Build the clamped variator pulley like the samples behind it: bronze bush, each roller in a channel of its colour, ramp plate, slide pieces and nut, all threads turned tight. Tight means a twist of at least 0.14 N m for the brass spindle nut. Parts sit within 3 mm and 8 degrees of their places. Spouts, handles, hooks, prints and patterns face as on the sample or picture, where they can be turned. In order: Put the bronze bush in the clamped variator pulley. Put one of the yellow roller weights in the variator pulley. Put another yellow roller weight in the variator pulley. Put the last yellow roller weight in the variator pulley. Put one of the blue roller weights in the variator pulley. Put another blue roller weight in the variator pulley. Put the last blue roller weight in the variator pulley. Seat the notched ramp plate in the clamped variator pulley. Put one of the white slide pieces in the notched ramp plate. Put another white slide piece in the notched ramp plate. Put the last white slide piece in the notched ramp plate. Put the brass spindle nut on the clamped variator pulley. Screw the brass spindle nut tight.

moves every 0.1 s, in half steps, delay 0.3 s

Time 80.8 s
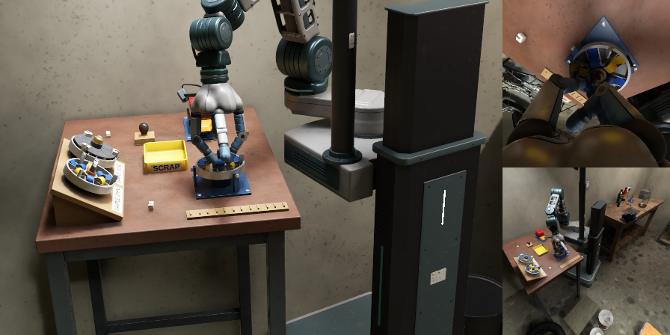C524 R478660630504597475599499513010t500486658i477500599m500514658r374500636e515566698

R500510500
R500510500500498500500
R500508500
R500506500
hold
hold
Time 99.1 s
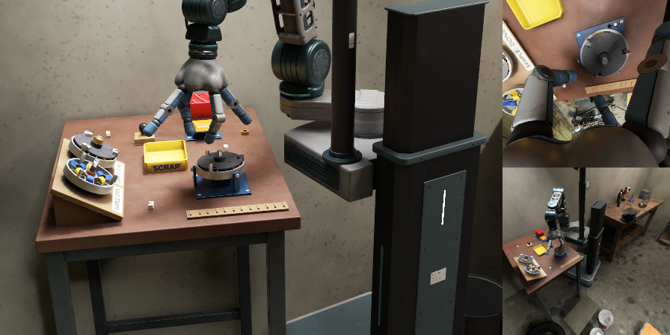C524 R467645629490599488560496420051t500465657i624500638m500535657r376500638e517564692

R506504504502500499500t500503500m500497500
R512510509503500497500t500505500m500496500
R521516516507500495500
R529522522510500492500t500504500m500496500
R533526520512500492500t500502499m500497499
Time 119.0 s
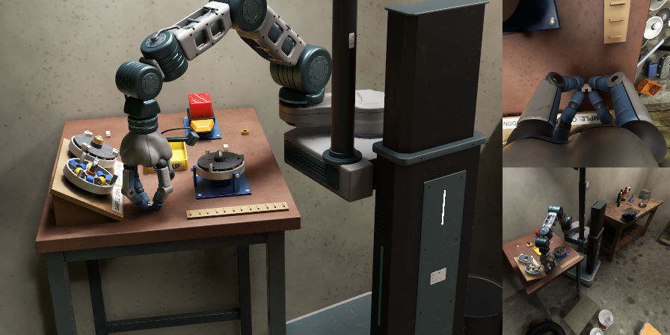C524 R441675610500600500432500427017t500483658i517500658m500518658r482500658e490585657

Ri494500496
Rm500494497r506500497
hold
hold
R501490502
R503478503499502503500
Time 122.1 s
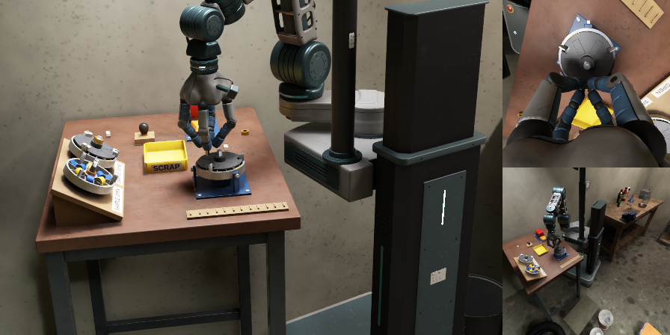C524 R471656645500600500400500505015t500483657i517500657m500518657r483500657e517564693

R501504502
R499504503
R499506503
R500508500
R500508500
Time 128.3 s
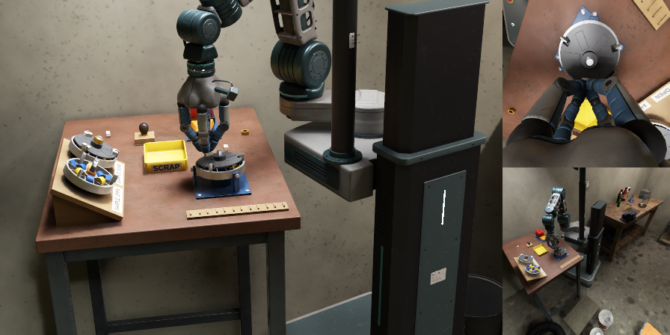C524 R469658646500600500400500501000t500491659i511500659m500510659r488500659e516564693

R520510580484534516500i505500500m500506500
R521518584489540512500
R519520584495544504500
R517522583502544493500
R516520581507540485500
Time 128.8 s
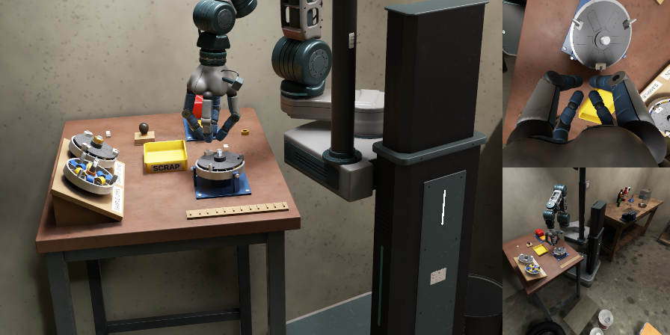C524 R472656659490599492402492518023t500479658i521500658m500521658r479500658e528562708

R514518569509532482500
R512516557509524482500
R508512542506514487500
R506508528504508492500
R505504513
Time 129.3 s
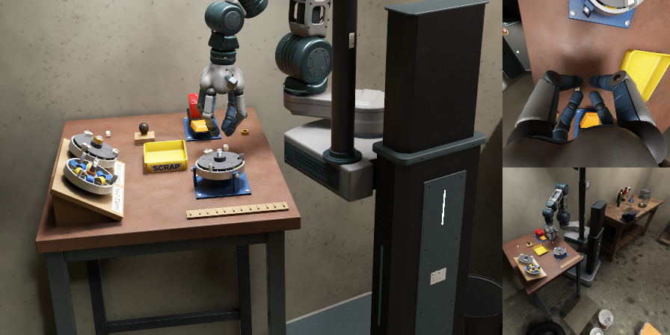C524 R477661681494600497415496552024t500479658i521500657m500522658r479500658e535563716

hold
hold
hold
R500504500
R500512500
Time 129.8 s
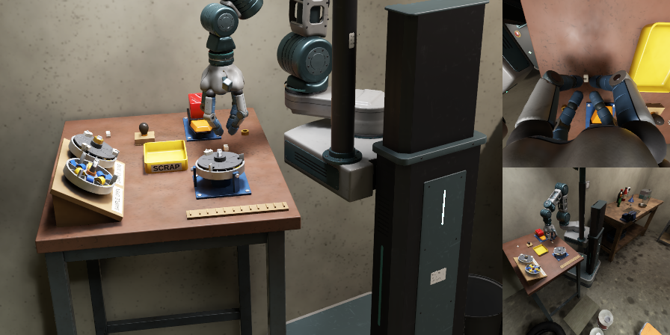C524 R479663687500600500419500559024t500479658i521500657m500522658r479500658e534563716

R500522500500498500500
R501528502e479500501
R501532502e476500504
R501532502e477500502
R500526500e480502498
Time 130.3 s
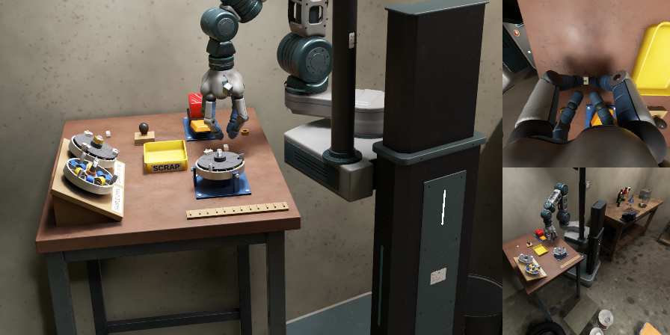C524 R479668687500600500418500558024t500479658i521500657m500522658r479500658e531562716

R500520500500498500500
R500514500
R500510500
hold
hold
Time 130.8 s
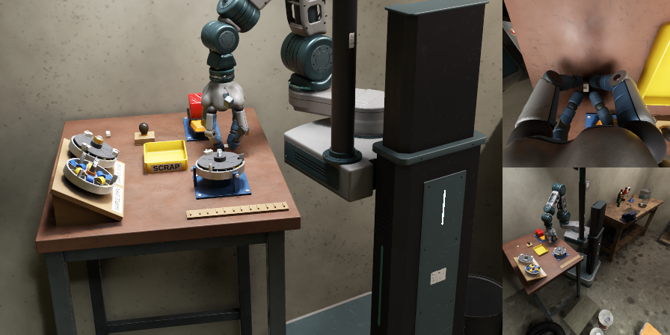C524 R479674688500600500418500557024t500479658i521500657m500522658r479500658e526563715

hold
Rt500506500i495500500m500495500r506500500
hold
Rt500506500i495500500m500495500r506500500
Rt500501499i499500499m500498499r502500499
Rt500504498i494500497m500494497r506500497
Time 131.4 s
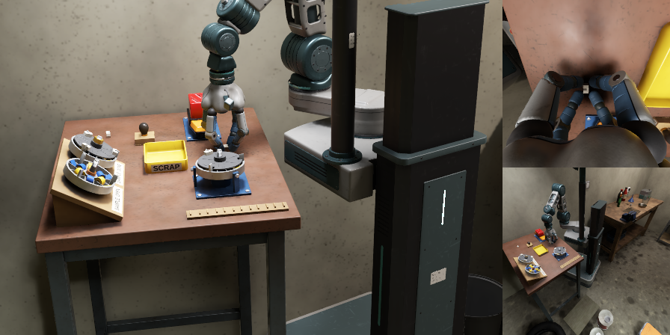C524 R479675688500600500418500557019t500482658i519500657m500520658r481500658e526563715

Rt500504497m500493496r507500496
hold
hold
Rt500503499i494500497
hold
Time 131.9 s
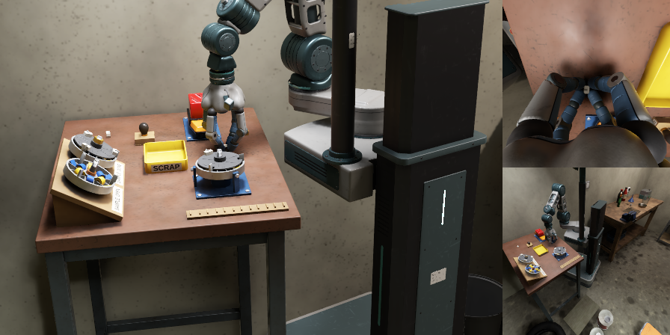C524 R479675688500600500418500557015t500484657i518500657m500518657r484500657e526563715

hold
R500488500
R501478496499500503500
R507470476494500508500
R511466454488502515500e535498528
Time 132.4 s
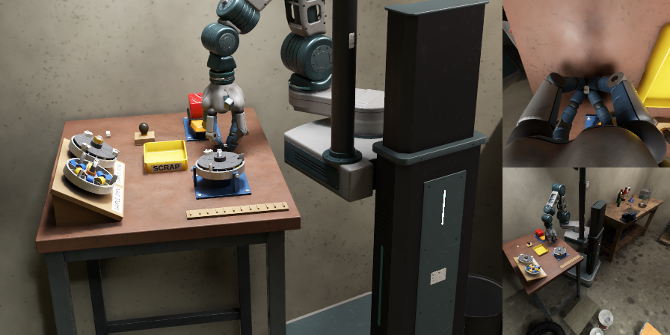C524 R479674688500600500418500557015t500484657i517500657m500518657r484500657e527563715

R515464433481502519500e536500536
R517462422478502521500e533500533
R519460409479502514500
R520462400485500505500
R517464398497500492500
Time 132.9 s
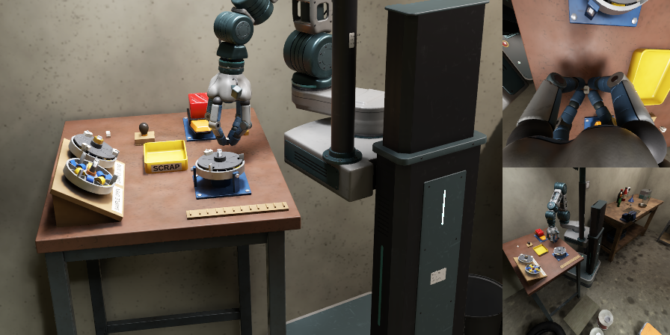C524 R481665674486598488419496559015t500484657i517500657m500518657r484500657e536562722

R516466401509502484500
R514474412517502481500
R511480424519502483500
R510486439519500487500
R509494452514500491500
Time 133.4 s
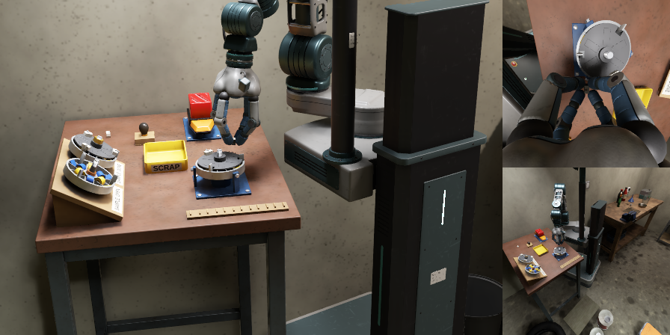C524 R486656648493599490420500560015t500484657i517500657m500518657r484500657e527563710

R505506473509500495500
R500512489
R499510498
hold
hold
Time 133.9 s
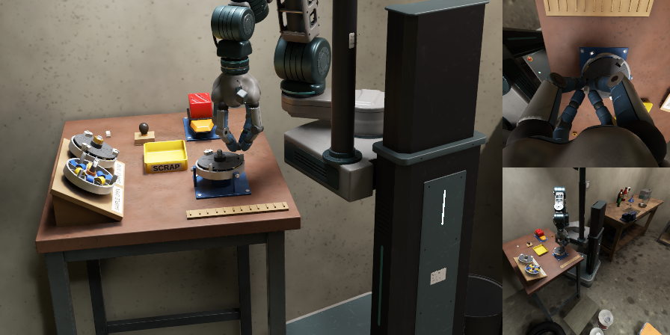C524 R488655637500600501420500560015t500484657i517500657m500518657r484500657e521564696

hold
R502502499
R503504501
R503504501
R500504500
R500504500
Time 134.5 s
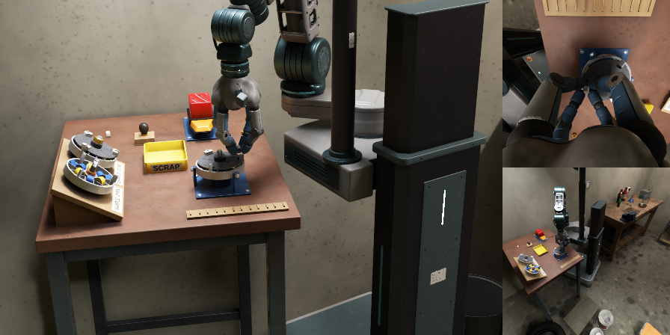C524 R488656637500600501420500560015t500484657i517500657m500518657r484500657e520564696

R500504500
R501506502
R503508501
R502508499
R502506499
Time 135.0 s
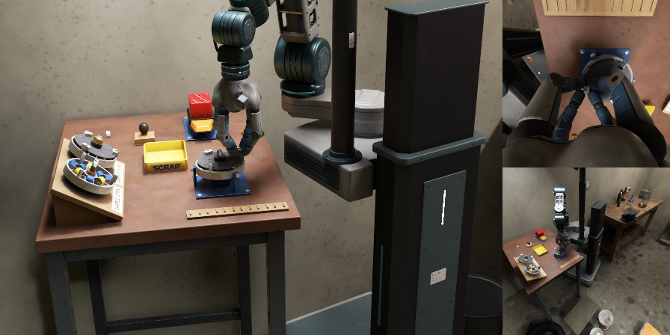C524 R488657638500600501420500560015t500484657i517500657m500518657r484500657e520564695

R500504500
R500504500
R500504500
hold
R501502502
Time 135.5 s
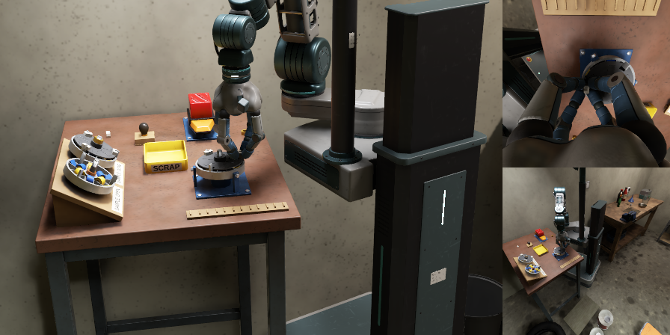C524 R488659637500600501420500560015t500484657i517500657m500518657r484500657e520564695

hold
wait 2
Rt500502499i497500499m500497499r503500499
Rt500499500i499500500m500499500r501500500
Rt500498500i502500500m500502500r498500500
Rt500497500i503500500m500503500r497500500
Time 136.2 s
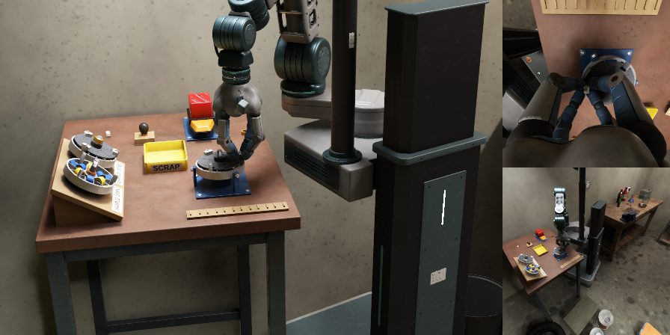C524 R488660638500600501420500560015t500484657i517500657m500518657r484500657e520564695

hold
Ri501500500
R500496500498500501500t500499500m500499500
R500492500m500499500
R500488500
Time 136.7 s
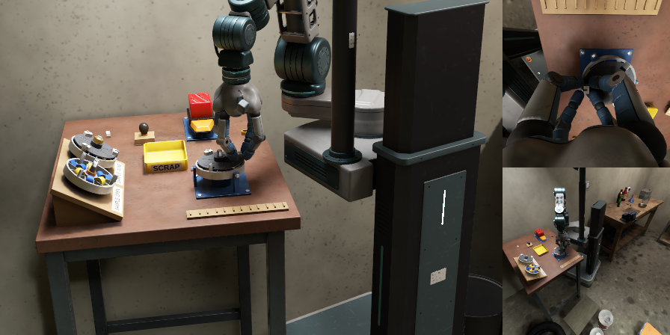C524 R488660638500600501420500560021t500481657i520500657m500521657r480500658e520564695

R500488500
R501488502m500501500
R504488501
R506492500
R509496501
